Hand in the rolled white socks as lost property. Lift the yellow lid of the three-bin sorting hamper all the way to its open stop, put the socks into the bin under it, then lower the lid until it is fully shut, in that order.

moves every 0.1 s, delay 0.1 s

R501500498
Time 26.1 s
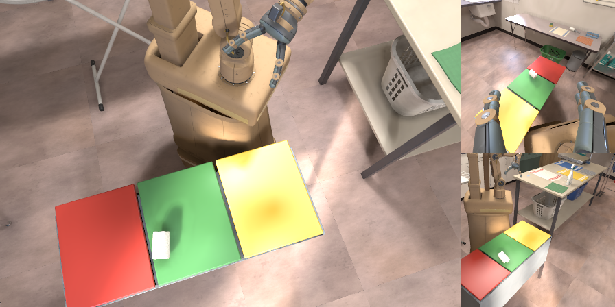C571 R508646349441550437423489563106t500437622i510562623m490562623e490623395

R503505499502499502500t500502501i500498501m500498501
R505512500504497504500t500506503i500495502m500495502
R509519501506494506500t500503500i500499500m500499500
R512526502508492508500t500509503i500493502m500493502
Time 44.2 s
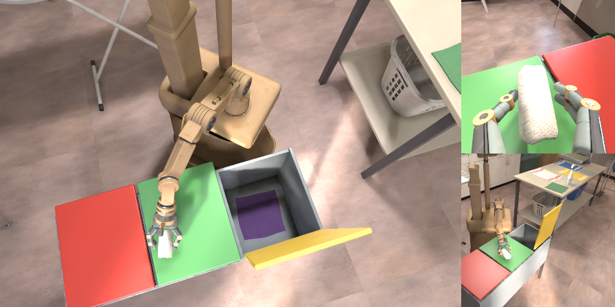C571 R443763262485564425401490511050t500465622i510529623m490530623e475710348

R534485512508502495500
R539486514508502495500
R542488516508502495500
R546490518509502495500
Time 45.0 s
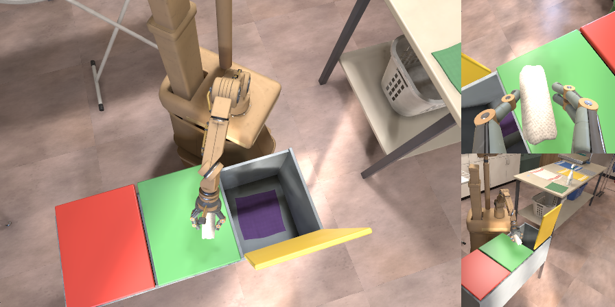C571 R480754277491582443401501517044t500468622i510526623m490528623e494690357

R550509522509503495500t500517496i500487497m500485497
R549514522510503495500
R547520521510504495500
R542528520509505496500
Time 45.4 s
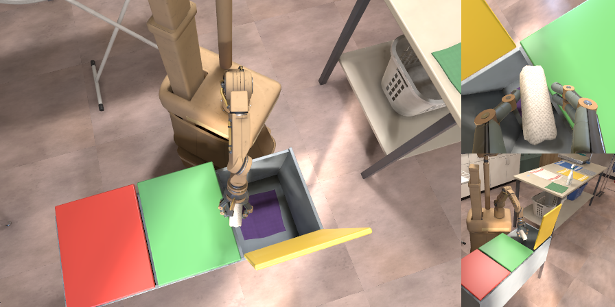C571 R501759286494589454403505523043t500469622i510525623m490527623e502686361

R537535520509505497500
R530542518509504497500
R523547516509504497500
R517550514508504498500
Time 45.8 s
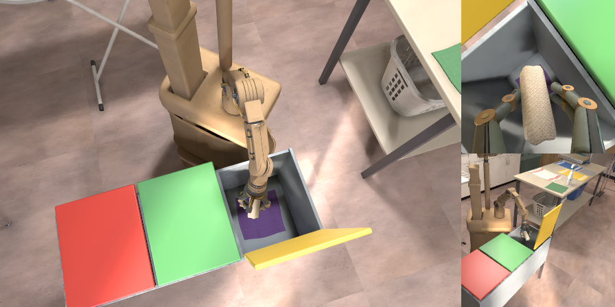C571 R516775294495594466405506531042t500469622i510525623m490526623e509690357

R514551513507504498500
R512551513507505498500
R510551512507505498500
R509552512507505498500
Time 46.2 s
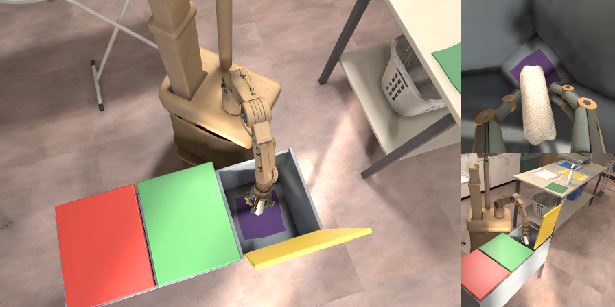C571 R522798300495597478408504539041t500469622i510524623m490526623e515701347

R508552512506505499500
R507552511505505499500
R507551509504505499500
R504549507503503499500
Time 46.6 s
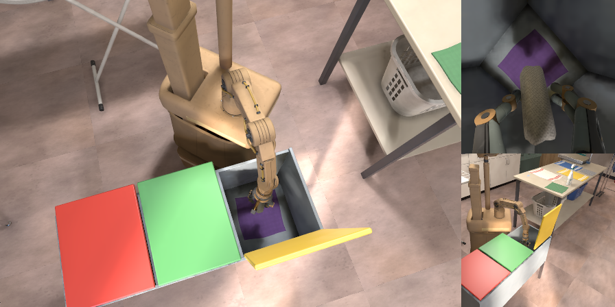C571 R526822306495599487411502546041t500469622i510524623m490526623e519718340

R501547504
R500543501500501500500
R500537500
R500528499
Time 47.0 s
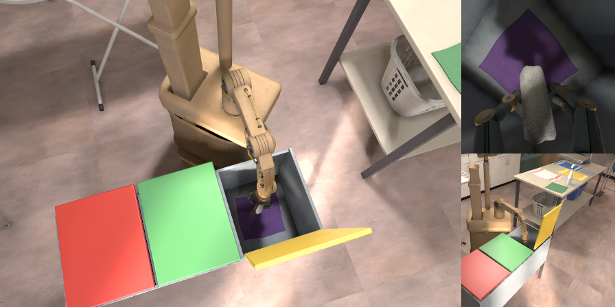C571 R526843307495599490413500549041t500469622i510524623m490526623e521738338

R500521499
R500516500
R500512500
R501510499
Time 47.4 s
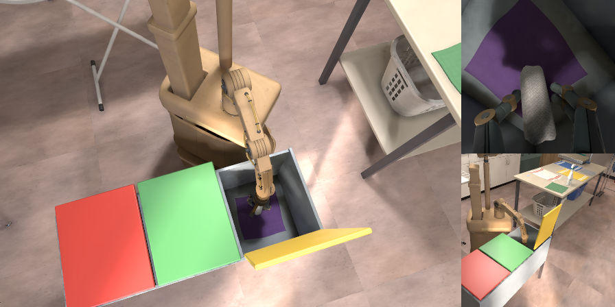C571 R526852307495599489413501549041t500469622i510524623m490526623e520749340

R501509499t500512498i500492499m500491499
R500506499t500504500i500497500m500497500
Rt500499500i500501500m500501500
Rt500499500
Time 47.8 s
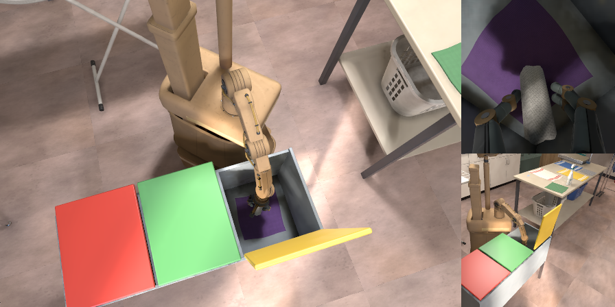C571 R526855307495599489413501549043t500468622i510525623m490527623e520754341

R500499500t500499500i500502500m500501500
Rt500499500i500502500m500502500
Rt500496500i500507500m500507500
Rt500489500i500515500m500514500
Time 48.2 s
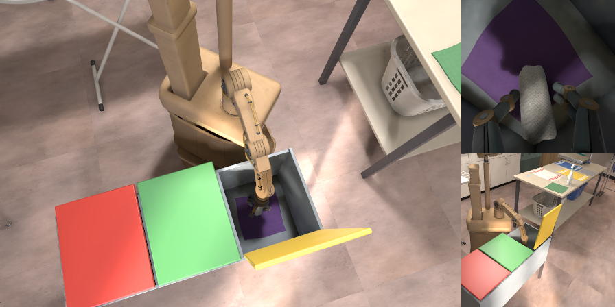C571 R526855307495599489413501549049t500465622i510528623m490530623e520754341

Rt500484500i500517500m500517500
Rt500490500i500512500m500511500
Rt500497500
Rm500501500
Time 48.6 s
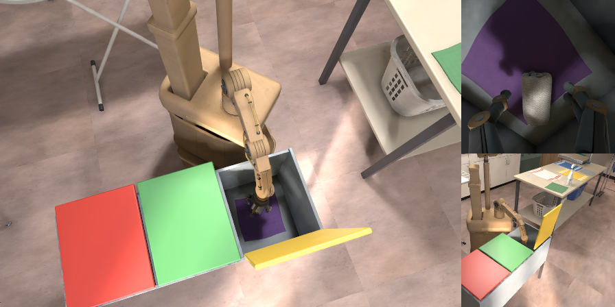C571 R526855307495599489413501549078t500452622i510544623m490545624e520754341

Rt500502500
hold
hold
hold
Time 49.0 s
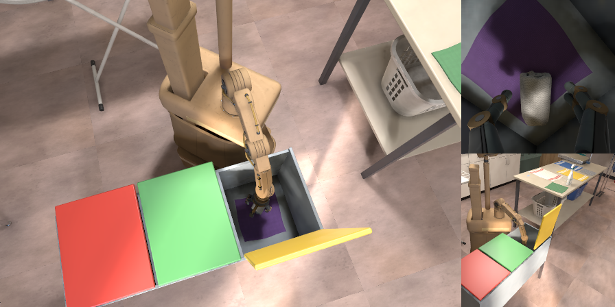C571 R526855307495599489413501549076t500454622i510545623m490545624e520754341

hold
hold
R499501500
hold
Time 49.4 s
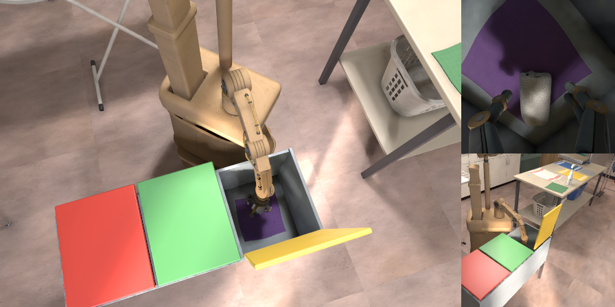C571 R526855307495599489413501549076t500454622i510545623m490545624e520754341

hold
hold
R500498499
R500493499e500493500
R500487500e500487501
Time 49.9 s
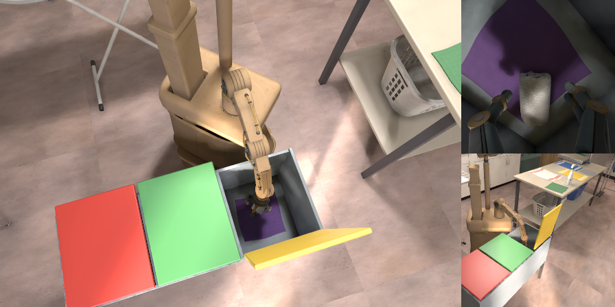C571 R526854307495599489413501549076t500454622i510545623m490545624e520754341

R500481501e500480500
R500475500e501473498
R500477500e500476498
R500481500e500480500
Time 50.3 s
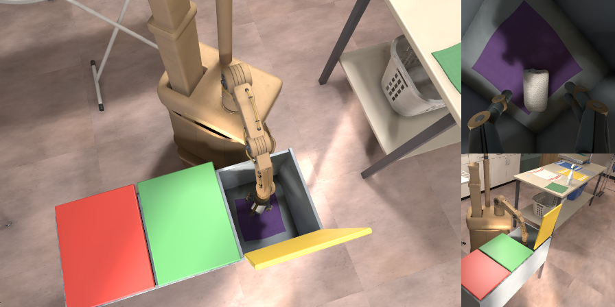C571 R526845307495599489413501548076t500454622i510545623m490545624e520745341

R500481500e500481500
R500480500e500481500
R500480500e500480500
R500481500e500481500
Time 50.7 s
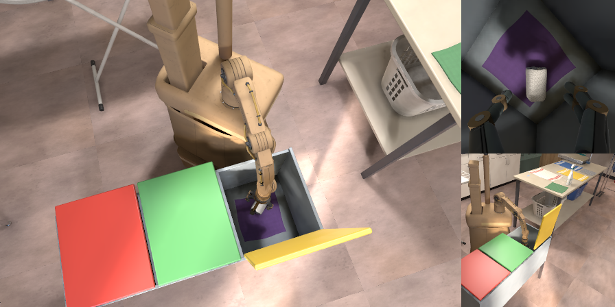C571 R526836307495599489413501549076t500454622i510545623m490545624e520736341

R500481500e500481500
R500481500e500481500
R501481500e500481500
R501484500e499485501
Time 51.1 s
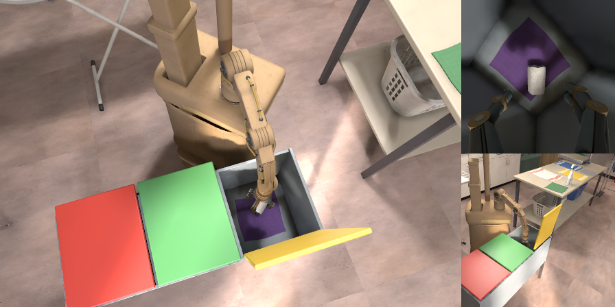C571 R526827307495599489413501549076t500454622i510545623m490545624e520727341

R500490499e499492503
hold
R500500500
hold
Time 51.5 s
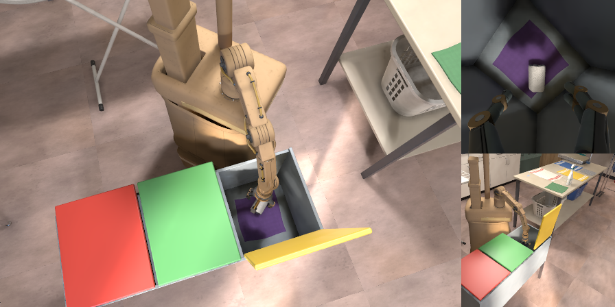C571 R526824307495599489413501549076t500454622i510545623m490545624e519723341

hold
R500489498
R501478496499501499500
R501467493499503497500
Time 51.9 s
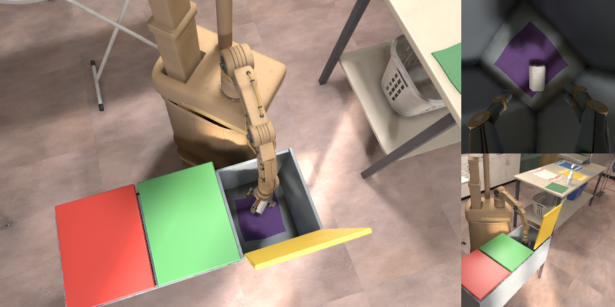C571 R526820307495599489413502549076t500454622i510545623m490545624e520721340

R501457489498505496500
R501452486497507495500
R500451484496508494500
R499450483495508494500
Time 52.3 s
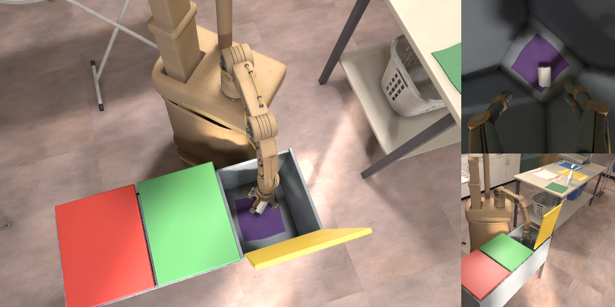C571 R527801301501599484418510556076t500454622i510545623m490545624e519702337

R499450483495507494500
R499450484495507494500
R500450484494507494500m500501500
R500450484494507493500m500499500
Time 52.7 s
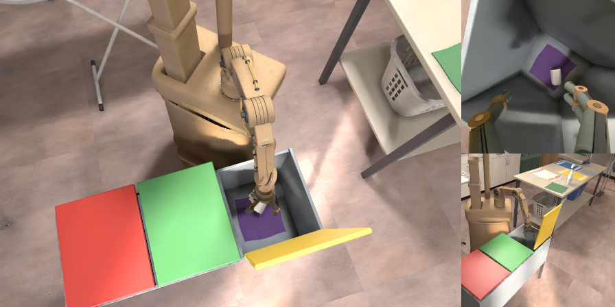C571 R526778294508596475426523563076t500454622i510545623m490545624e515684340

R500449485494507493500
R499449485494507493500
R498450486493507492500
R499450486493506492500
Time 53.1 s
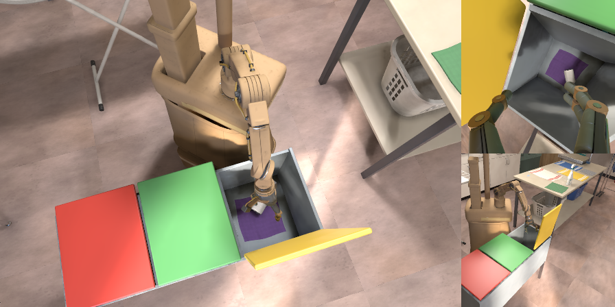C571 R525756288515592464436537568076t500454622i510545623m490545623e511670346

R499449486493506492500
R498449485493507491500
R498449486492506491500
R498449486492506492500
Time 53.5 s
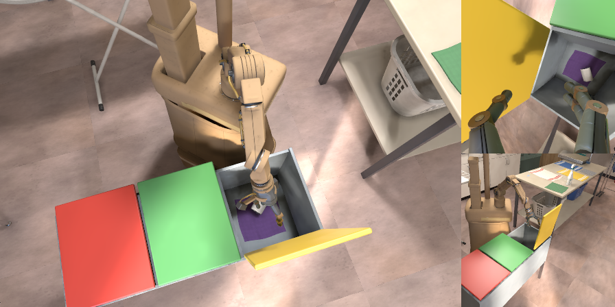C571 R524733282522585452449552569076t500454622i510545623m490545623e507660354

R498449485492506491500
R498449485492506490500
R498449485491507490500
R499450484490507489500
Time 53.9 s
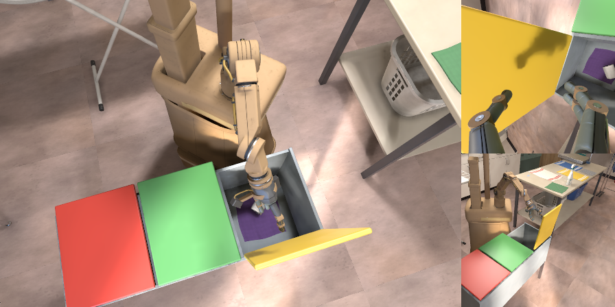C571 R523710276528575440463566565076t500454622i510545623m490545623e504655360

R500452482489507488500
R501461480490506490500
R503471478493505492500
R505484477496503495500
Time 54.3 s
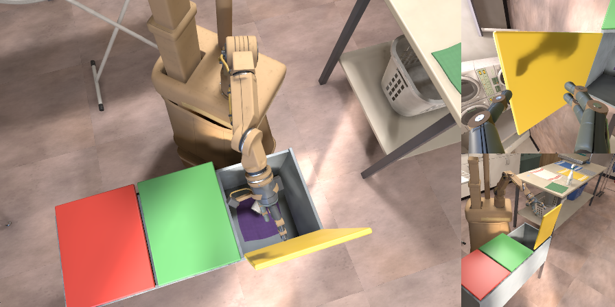C571 R523691268532561427481579558076t500454622i510545623m490545623e503654362

R506495478
R507501479
R506505481
R506507483
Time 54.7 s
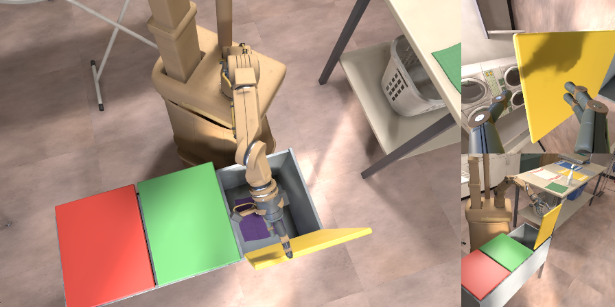C571 R525689258532559426484581557076t500454622i510545623m490545623e504660354

R505509485
R504512488500499499500
R503513491
R501510496500500500500
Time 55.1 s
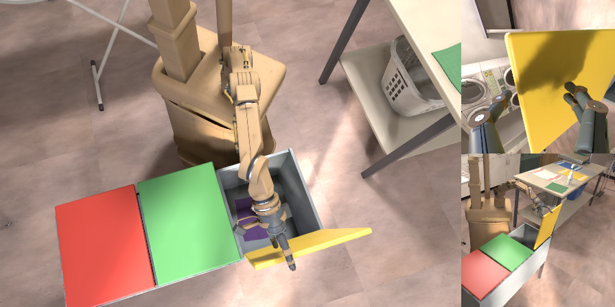C571 R527694252533559426484581557076t500454622i510545623m490545623e505667347

R500507500
R500505501
hold
hold
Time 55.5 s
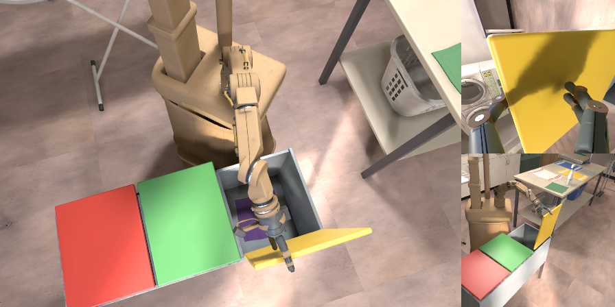C571 R527696252533559426484581557076t500454622i510545623m490545623e505668347

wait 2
R500501502501500500500
R500501505
R499501506
R498501508500499500500
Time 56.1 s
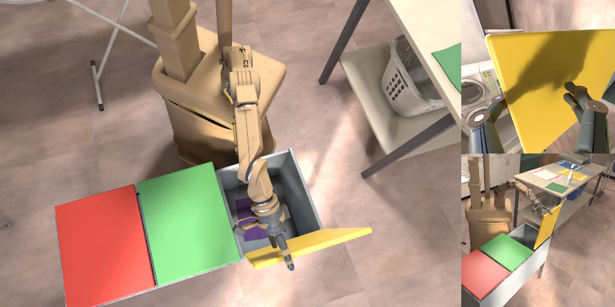C571 R526697253533559426484580557077t500453622i510545623m490545623e505667348

R496500513502498499500t500502500
R494499519503497499500t500503501
R490500530505496499500t500504501
R487502541507495498500t500503501m500501500
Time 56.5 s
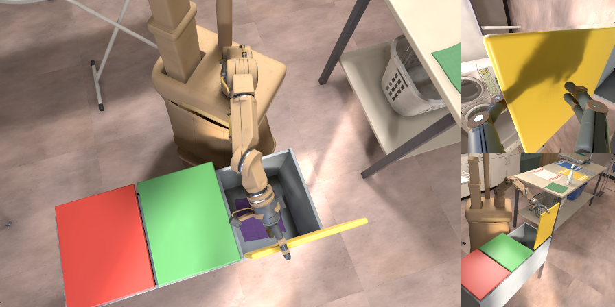C571 R524696261536561429483579559078t500452622i510545623m490545623e503661353

R484506547508495497500t500506500i500497500m500498500
R483510549509494497500t500510500i500494500m500494500
R483514548509494498500t500515500i500490500m500490500
R483518547509495498500i500493500m500493500
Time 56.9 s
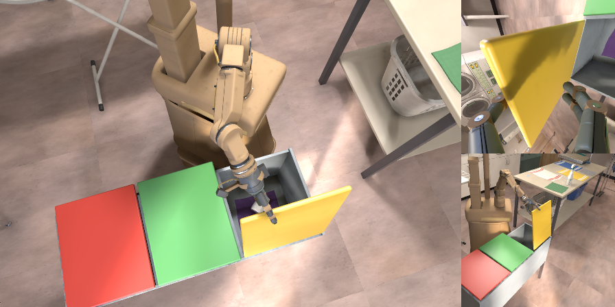C571 R518699282544566439481573565071t500456622i510541623m490542623e499652367

R483522546509495497500t500497500i500504500m500503500
R483525544509495497500i500506500
R484528542508495498500t500491500
R485532541508496499500i500501500m500502500
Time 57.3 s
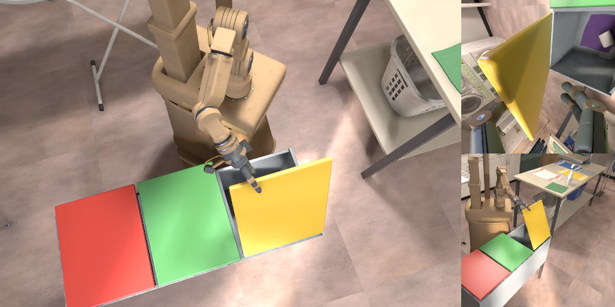C571 R510709303551570450480567572070t500457622i510541623m490541624e497648377

R485536538507496499500
R486539535507496498500t500503500i500501500m500501500
R487542531507497498500i500499500m500499500
R488545528507497499500t500502500
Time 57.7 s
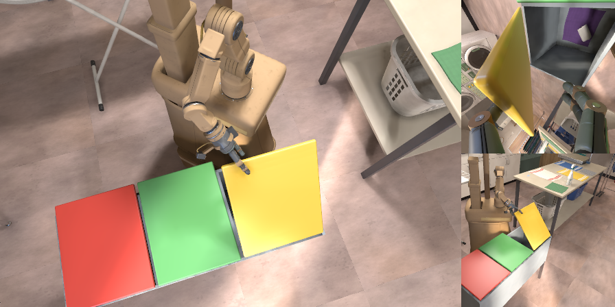C571 R504725320556571459479561576073t500454622i510542623m490543624e494648378

R489547525506497500500t500505500i500497500m500498500
R490549522505498500500t500510500i500494500m500494500
R491551518505499500500t500515500i500490500m500490500
R493551514504499501500i500492500m500492500
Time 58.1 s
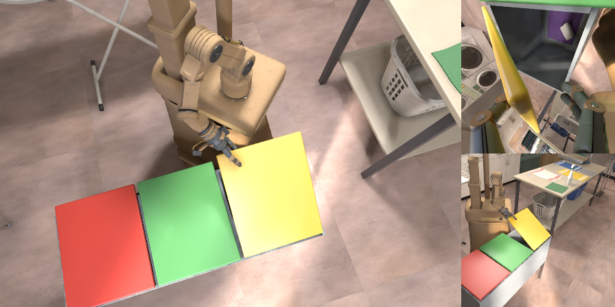C571 R499746331560572465478556580063t500461622i510538623m490539624e482655368

R495549510503499501500t500495500i500503500m500503500
R497545506503499501500t500490500
R498538503503500502500t500491500
R499531501
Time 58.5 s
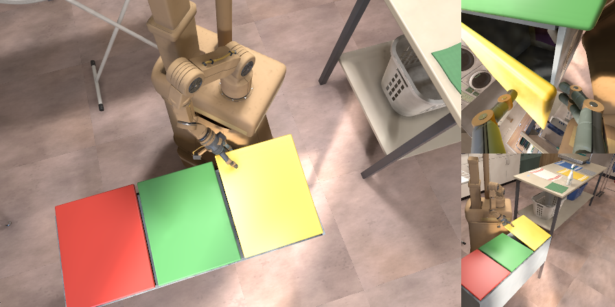C571 R497767335561573469477553582063t500460623i510538624m490538624e469671358

R500523500
R500517499i500501500
R500512499501500501500
R501509499
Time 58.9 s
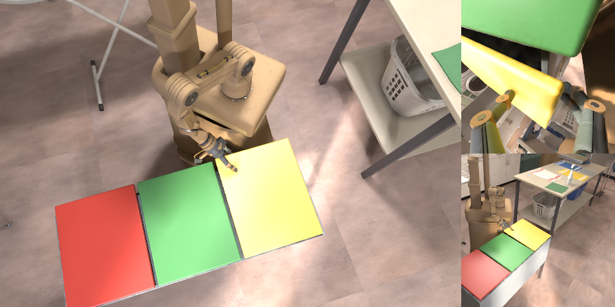C571 R497777335560574470477552582067t500458622i510539623m490540624e465681354

R501507498t500501500
R500505499
R500504499
R501504499
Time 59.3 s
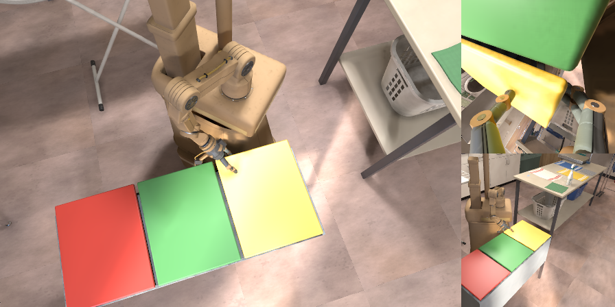C571 R497780335560575471476551583066t500459622i510540623m490540624e465684353

R501503499
R500503500
hold
hold
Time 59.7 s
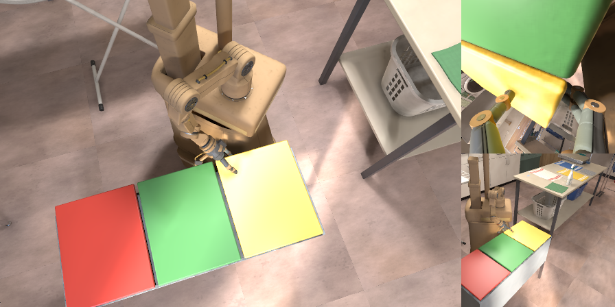C571 R497781335560575470476551582067t500458622i510540623m490540624e465686352

R501501499
hold
R500500500t500498500i500504500m500504500
R495496503t500494500i500507500m500507500
R489490507t500497500i500503500m500503500
R489481508499500500500t500493500i500506500m500506500
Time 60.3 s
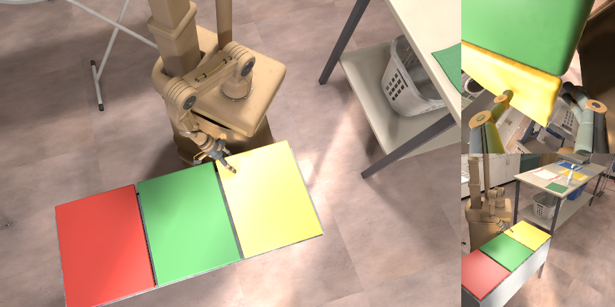C571 R495780336559575470476551582075t500455622i510544624m490544624e464685354

R492474506t500498500i500502500m500502500
R497469502499500500500t500494500i500507500m500507500
R500465499t500490500i500511500m500511500
R502466498t500486500i500515500m500515500
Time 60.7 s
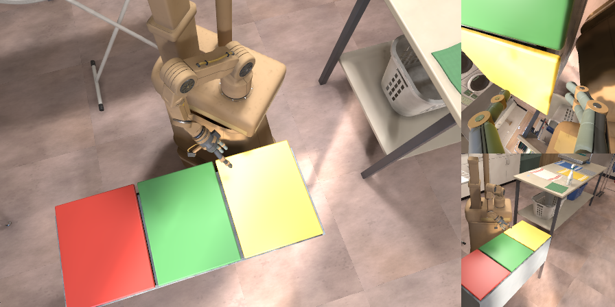C571 R492768338559575469477553582085t500449623i510549624m490549624e464674360

R504470497499500499500m500511499
R504477496i500506499
R503484497t500498500
R502492498
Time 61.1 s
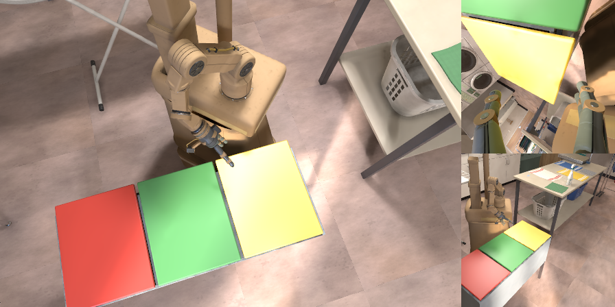C571 R493756337559574468477554581106t500437622i510562623m490562623e471663365

hold
hold
hold
hold
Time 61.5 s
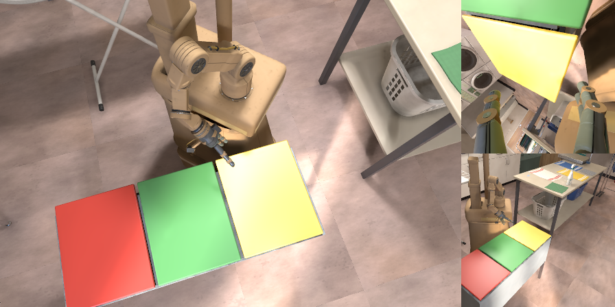C571 R493754337559574468477554581106t500436622i510563623m490562623e472662366

hold
hold
hold
hold
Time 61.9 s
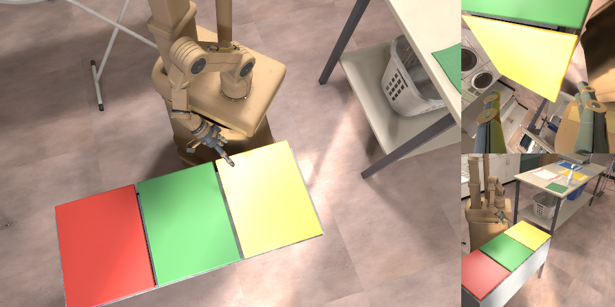C571 R493754337559574468477554581106t500436622i510563623m490562623e472662366

done
